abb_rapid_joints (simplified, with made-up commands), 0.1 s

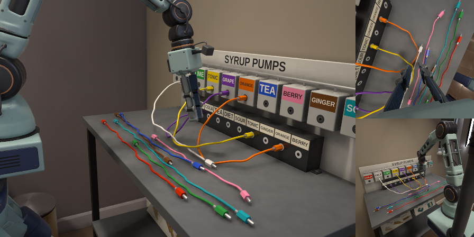R joints 10 18 -2 107 -11 46 50, 510 -141 1000, 14 -18 -97, -81 -59 0, 27. Torso joints 335. Base. Camera 47 -869 1221, 47 84 -27, 88 -48 2
MoveAbsJ [9.9,17.8,-1.8,106.7,-11.4,46.1,49.7], v10, fine, tool0;
g_MoveTo 26.7;
Set_torso [335.1];
Set_base [0.0,0.0,0.0];

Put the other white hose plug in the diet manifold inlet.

MoveAbsJ [6.6,18.9,-5.0,107.5,-17.7,43.6,63.2], v150, fine, tool0;
Set_base [0.2,0.0,0.0];
